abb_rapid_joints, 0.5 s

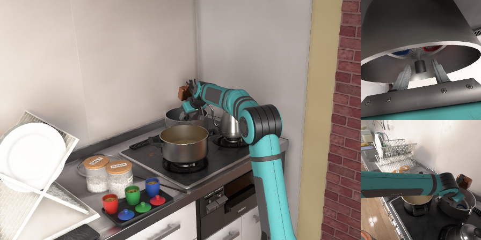R joints 46 16 84 19 40 -28, 718 -623 984, 60 -32 -73, 48 88 0, 50. Camera -153 1051 1711, 44 -82 -37, -89 -46 -5
MoveAbsJ [46.5,16.1,83.6,19.3,40.1,-28.0], vmax, fine, tool0;
g_MoveTo 49.7;

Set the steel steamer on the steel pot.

MoveAbsJ [46.5,16.1,83.5,19.2,40.3,-28.0], vmax, fine, tool0;
g_MoveTo 0.3;
